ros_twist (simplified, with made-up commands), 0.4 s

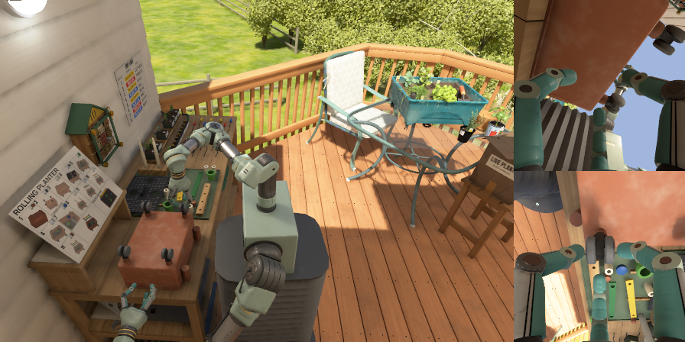R 377 -276 1030, 0 3 -100, 77 -64 -2, 45, tips 0 -29 146, 28 16 147, -26 15 146. L 499 76 902, -12 -99 -1, 86 -10 50, 62, tips 0 39 147, 34 -19 146, -34 -19 146. Base. Camera 110 756 1999, -5 -79 -61, -100 6 1

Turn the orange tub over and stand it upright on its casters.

right_twist: {linear: {x: 0.075, y: -0.084, z: 0.060}, angular: {x: 0.85, y: 0.02, z: -0.55}}
right_gripper: {position: 0.036}
right_thumb: {thumb_x: 0.000, thumb_y: 0.019, thumb_z: 0.002}
right_index: {index_x: 0.000, index_y: 0.000, index_z: 0.000}
right_middle: {middle_x: 0.013, middle_y: -0.007, middle_z: 0.000}
left_twist: {linear: {x: -0.001, y: -0.013, z: -0.001}, angular: {x: 0.00, y: 0.00, z: 0.00}}
left_gripper: {position: 0.062}
left_thumb: {thumb_x: 0.000, thumb_y: 0.000, thumb_z: 0.000}
left_index: {index_x: 0.000, index_y: 0.000, index_z: 0.000}
left_middle: {middle_x: 0.000, middle_y: 0.000, middle_z: 0.000}
cmd_vel: {linear: {x: 0.000, y: 0.000}, angular: {z: 0.000}}
